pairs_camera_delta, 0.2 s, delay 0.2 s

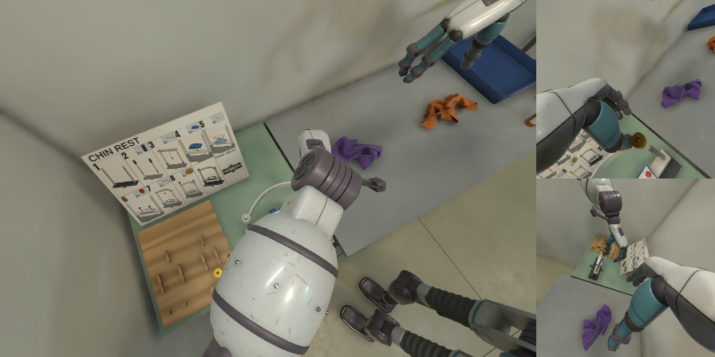R 381 -248 542, 2 41 91, -98 21 -7, 119, tips 21 -14 152, 30 130 154, 6 130 155. L 108 -33 628, 1 33 94, 4 94 -33, 42, tips 16 -26 153, 34 -88 155, 9 -89 155. Base. Camera 837, -2 -40 -91

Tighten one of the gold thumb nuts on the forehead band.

R: position x=+1 y=+0 z=+0 rotation rx=+0.0 ry=-0.1 rz=+0.1 thumb thumb_x=+0 thumb_y=+0 thumb_z=+0 index index_x=+0 index_y=+0 index_z=+0 middle middle_x=+0 middle_y=+0 middle_z=+0 | L: position x=+28 y=+0 z=-1 rotation rx=+0.5 ry=+0.0 rz=+0.0 grip=-7 thumb thumb_x=+7 thumb_y=-5 thumb_z=+0 index index_x=+0 index_y=+0 index_z=+0 middle middle_x=+0 middle_y=+0 middle_z=+0 | base forward=+0 left=+0 turn_left=+0.0
